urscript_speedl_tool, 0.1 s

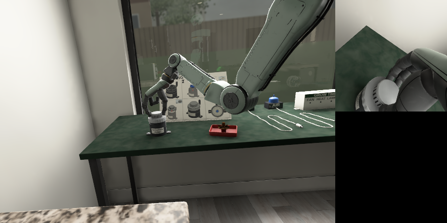R -75 214 835, 1 100 -1, -99 1 11, 46, tips 18 23 148, 31 88 149, 8 87 149, -13 49 74. Base. Camera 1104, -2 25 97, 100 9 0

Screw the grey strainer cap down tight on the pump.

speedl(in_tool([-0.001, -0.004, 0.001, 0.05, -0.04, 1.45]), a=5)
rq_move(186)
set_thumb([0.000, 0.000, 0.000])
set_index([0.000, 0.000, 0.000])
set_middle([0.000, 0.000, 0.000])
set_ring([0.000, 0.010, -0.013])
set_base([0.000, 0.000, 0.00])
